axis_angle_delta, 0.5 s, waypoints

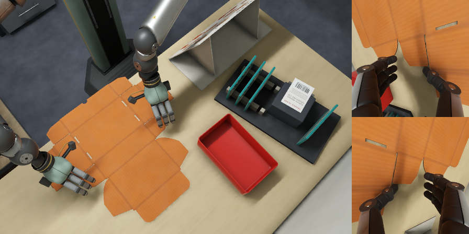R 553 -559 855, 48 14 -87, 83 24 50, 56, tips 0 -36 145, 23 38 146, 0 38 146, -23 38 146. L 581 -201 856, 47 -19 -86, -79 35 -50, 56, tips 0 36 145, 23 -37 146, 0 -37 146, -23 -37 146. Base. Camera 880 -432 1838, -25 25 -94, 71 70 -1

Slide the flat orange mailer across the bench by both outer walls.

right position: -5.9 3.3 -0.1; rotation: 0.18 0.30 -0.94 1.0; gripper: 6.5; thumb: 0.0 -0.8 0.1; index: 0.0 0.0 0.0; middle: 0.0 0.0 0.0; ring: 0.0 0.0 0.0
left position: -5.4 3.2 -0.3; rotation: -0.13 -0.07 -0.99 1.2; gripper: 7.0; thumb: 0.0 1.4 0.0; index: 0.0 0.0 0.0; middle: 0.0 0.0 0.0; ring: 0.0 0.0 0.0
base: 0.0 0.0 0.0
